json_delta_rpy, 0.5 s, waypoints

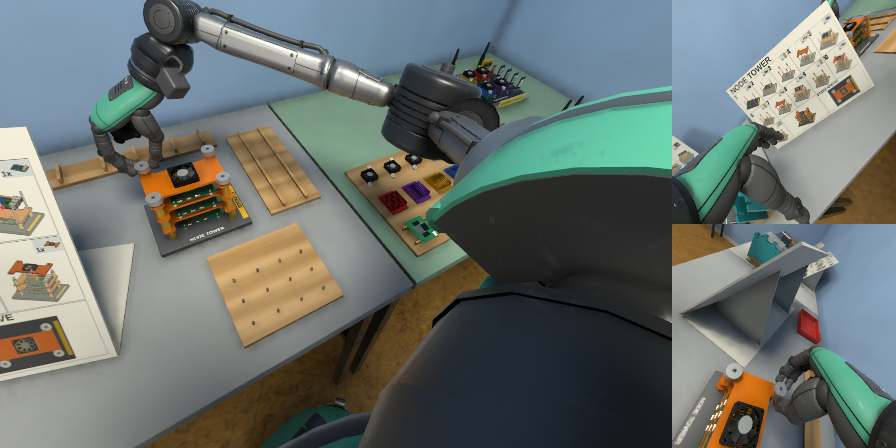R 582 -146 119, 0 1 -100, 42 91 1, 14, tips 14 33 124, 24 64 125, 6 61 125, -10 40 60, -21 41 54. L 383 371 213, 0 0 -100, -88 48 0, 96, tips 15 12 123, 21 -106 124, 4 -106 125, -13 -107 122, -28 -104 102. Base. Head -46 46. Camera 112 -58 483, 38 -50 -78, -71 -70 9

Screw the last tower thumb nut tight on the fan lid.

{"right": {"position": {"x": -1.0, "y": 3.3, "z": 0.9}, "rotation": {"roll": 0.6, "pitch": -0.3, "yaw": -52.4}, "grip": 0.00, "thumb": {"thumb_x": 3.1, "thumb_y": 8.0, "thumb_z": -2.0}, "index": {"index_x": -1.0, "index_y": -4.7, "index_z": -1.2}, "middle": {"middle_x": 0.0, "middle_y": -4.0, "middle_z": -2.1}, "ring": {"ring_x": -0.9, "ring_y": 1.7, "ring_z": -3.5}, "little": {"little_x": -0.4, "little_y": 1.1, "little_z": -2.9}}, "left": {"position": {"x": 0.0, "y": 0.3, "z": -0.2}}}
